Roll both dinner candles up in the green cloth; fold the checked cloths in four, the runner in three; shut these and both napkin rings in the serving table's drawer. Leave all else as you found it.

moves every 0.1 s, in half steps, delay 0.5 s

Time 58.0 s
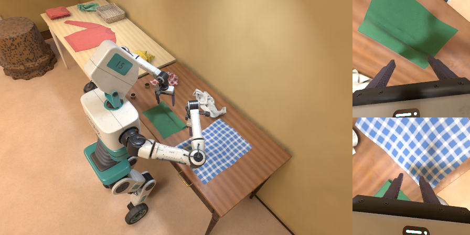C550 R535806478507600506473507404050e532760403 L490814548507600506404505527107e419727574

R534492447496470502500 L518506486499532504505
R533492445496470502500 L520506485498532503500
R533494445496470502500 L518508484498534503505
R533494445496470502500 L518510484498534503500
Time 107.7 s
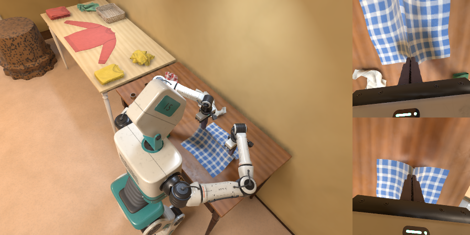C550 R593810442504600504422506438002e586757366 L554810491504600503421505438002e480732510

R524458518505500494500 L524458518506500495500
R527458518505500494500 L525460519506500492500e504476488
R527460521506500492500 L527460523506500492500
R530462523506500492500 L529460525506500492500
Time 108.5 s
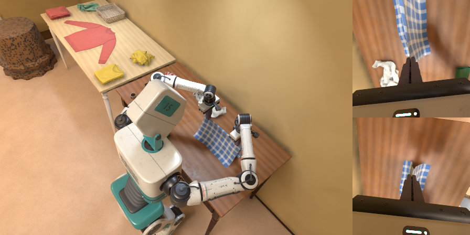C550 R599790447513599510423516439002e586747369 L561790497513599510422516439002e479723507

hold
L500500503501500498500
R500500500
hold
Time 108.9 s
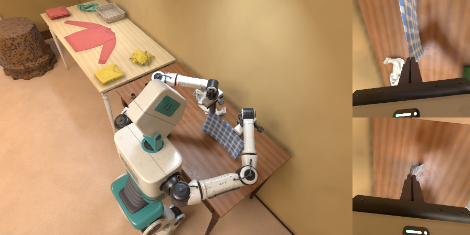C550 R606782452518597515424523440002e585743373 L568782502518597514423523440002e481720505

hold
hold
hold
hold
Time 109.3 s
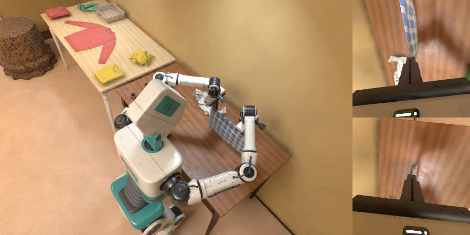C550 R609779454520597516424526440002e584741374 L570779504520597516424525440002e483720503

hold
hold
hold
hold
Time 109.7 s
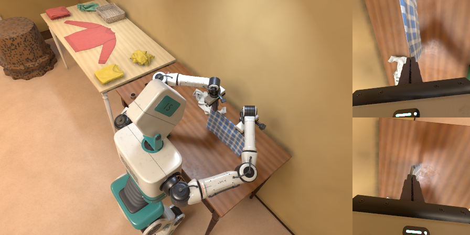C550 R609779455520597516424526440002e584741375 L570780504520597516424525440002e483720503

hold
hold
hold
hold
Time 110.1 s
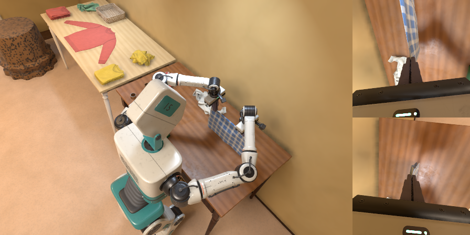C550 R609779455520597516424526440002e584741375 L570780504520597516424525440002e483720503

hold
hold
hold
hold
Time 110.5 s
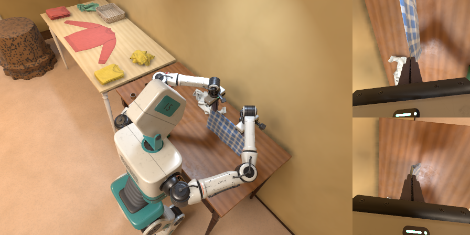C550 R609779455520597516424526440002e584741375 L570780504520597516424525440002e483720503

hold
hold
hold
hold
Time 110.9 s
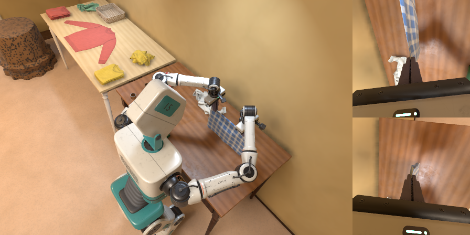C550 R609779455520597516424526440002e584741375 L570780504520597516424525440002e483720503

hold
hold
hold
hold
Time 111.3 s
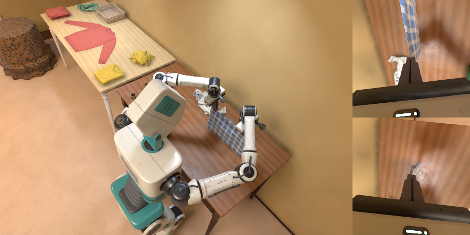C550 R609779455520597516424526440002e584741375 L570780504520597516424525440002e483720503

hold
hold
hold
hold
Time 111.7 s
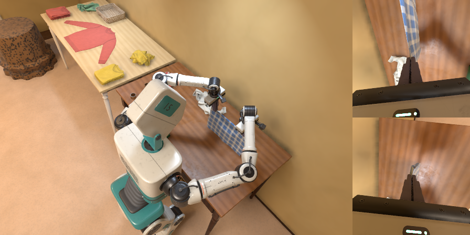C550 R609779455520597516424526440002e584741375 L570780504520597516424525440002e483720503

R495504496501502498500 L494504495
R489510491 L487508490501500498500
R486514489501500498500 L487510487
R484514491 L485512486501500498500
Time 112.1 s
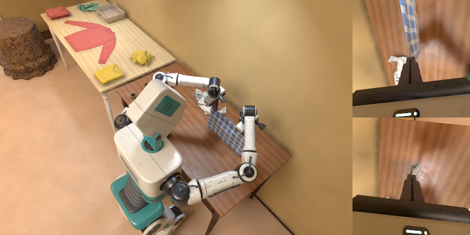C550 R609779455520597516424526440002e584741375 L570780504520597516424525440002e483720503

R483516489 L483516487501500498500
R483518487501500498500 L481518485501500498500
R481522485 L479520484501500498500
R479526484 L479524481501500498500
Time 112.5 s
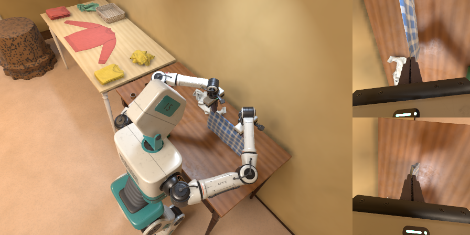C550 R607781453521596516424527441002e584742373 L569781503520597516424526440002e481720504

R476530482501500498500 L477530480501500498500
R475534481 L475534481501500498500
R473536479503500500500 L473536479501500498500
R471538478503500500500 L471540478501500498500
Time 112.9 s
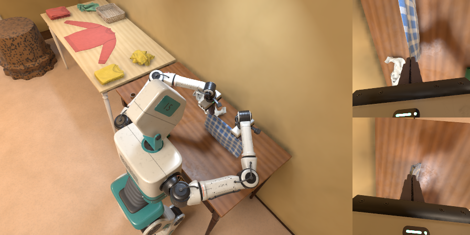C550 R604784451522596517425528441002e586745369 L565784500522596517425528440002e478720507

R470540477501500498500 L471542475501500498500
R470542477 L470542477501500498500
R470542477501500498500 L470542477
R470542477 L470542477501500498500
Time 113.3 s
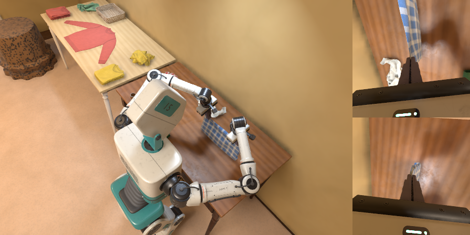C550 R598791447523596518425530441002e587749364 L560791496523596518425530441002e475721510

R470540477501498498500 L470540477e495504504
R471538478 L473538477501500498500
R471536478 L473536479
R471538478500500500500 L471536478
